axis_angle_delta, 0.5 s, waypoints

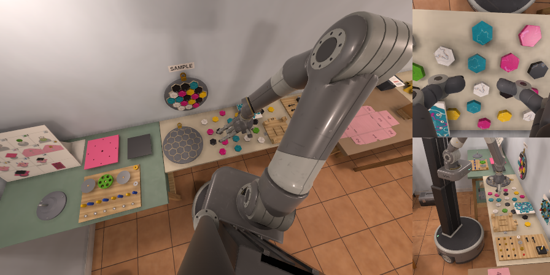R 445 116 99, -2 1 -100, -52 85 2, 47, tips 0 -36 158, 30 123 158, 0 34 160, -30 123 158. Base. Head 19 64. Camera -2 177 878, 41 14 -90, 32 -95 0

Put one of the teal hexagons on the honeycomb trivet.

position: 0.9 -0.3 -7.7; rotation: 0.94 -0.32 0.08 0.7; gripper: 4.8; thumb: 0.0 0.0 0.0; index: 0.0 0.2 -0.1; middle: 0.0 0.0 0.0; ring: 0.0 0.2 -0.1
head: -0.1 -0.1
